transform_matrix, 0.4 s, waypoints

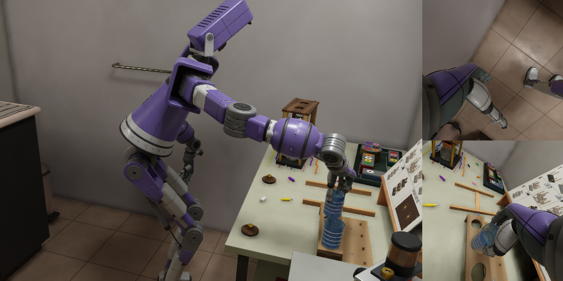R 543 -516 904, 0 -1 -100, 75 66 -1, 52, tips 15 13 124, 24 79 125, 7 80 125, -10 42 57. L 17 365 485, -53 -61 -59, -30 -52 80, 96, tips 15 12 123, 21 -106 124, 4 -106 125, -13 -107 122. Base. Camera 71 -1608 1512, 5 93 -37, 100 -3 5
right matrix: -0.656 0.755 -0.003 0.543 0.755 0.656 -0.005 -0.516 -0.002 -0.006 -1.000 0.904; gripper: 0.052; thumb: 0.015 0.013 0.124; index: 0.024 0.079 0.125; middle: 0.007 0.080 0.125; ring: -0.010 0.042 0.057
left matrix: 0.792 -0.302 -0.530 0.017 -0.603 -0.520 -0.605 0.365 -0.093 0.799 -0.594 0.485; gripper: 0.096; thumb: 0.015 0.012 0.123; index: 0.021 -0.106 0.124; middle: 0.004 -0.106 0.125; ring: -0.013 -0.107 0.122
base: 0.000 0.000 0.000

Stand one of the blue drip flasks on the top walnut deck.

right matrix: -0.669 0.744 -0.002 0.551 0.744 0.669 -0.005 -0.481 -0.002 -0.005 -1.000 0.982; gripper: 0.037; thumb: 0.017 0.036 0.120; index: 0.023 0.067 0.123; middle: 0.006 0.068 0.122; ring: -0.011 0.043 0.056
